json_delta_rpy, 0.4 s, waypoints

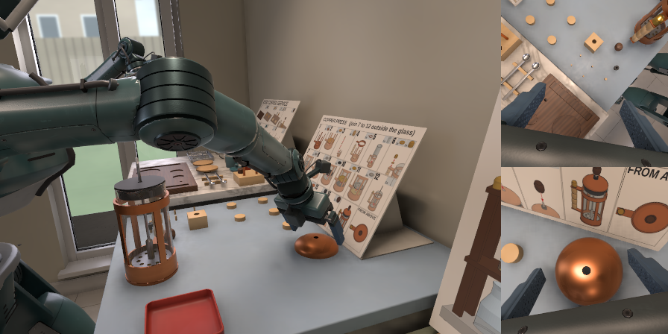R 642 -74 40, 45 27 -85, 51 -86 0, 108. L 324 342 310, 21 -36 -91, -86 -50 0, 98. Base. Camera 326 -680 367, 26 93 -24, 96 -29 -6

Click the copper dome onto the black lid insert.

{"right": {"position": {"x": 0.5, "y": -0.5, "z": -24.2}}, "left": {"position": {"x": 0.0, "y": 0.0, "z": -0.2}}, "base": {"forward": 0.1, "left": 0.0, "turn_left": 0.0}}
